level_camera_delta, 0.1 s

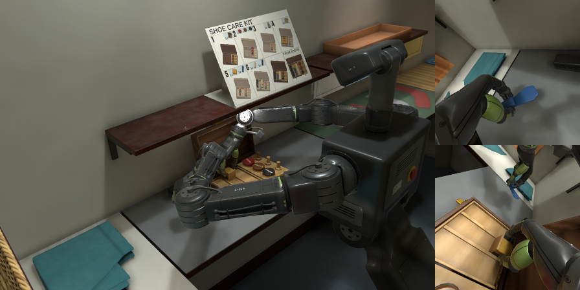R -14 846 1324, -6 100 4, -75 -2 -66, 31, tips 15 23 124, 24 69 125, 7 69 126, -10 43 56, -22 42 51. L -156 827 1091, 0 100 1, 99 0 13, 19, tips 14 -29 125, 24 -63 125, 7 -64 126, -10 -43 56, -22 -42 51. Base. Camera 913, -3 48 88, 100 6 0

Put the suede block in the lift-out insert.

R501502498502500499485t501509498i500496499m500496499r500500500l501500500 L500500500500500500485t502485496i499507498m500506498r500500500l500500500 B500500500
